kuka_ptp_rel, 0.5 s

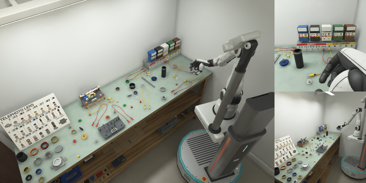R joints 22 5 136 70 53 -96, 530 44 965, 2 59 -80, 100 6 7, 7, tips 24 46 154, 25 87 157, 9 62 105, -14 57 94, -30 55 84. Torso joints 513. Base. Camera -632 822 2110, 68 -14 -72, -26 -96 -7

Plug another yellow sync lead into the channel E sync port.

PTP_REL {A1 -0.12, A2 4.67, A3 0.50, A4 5.39, A5 -0.44, A6 -7.16}
GRIP(6.7)
SET_base({forward 0.2, left 0.2, turn_left 0.00})
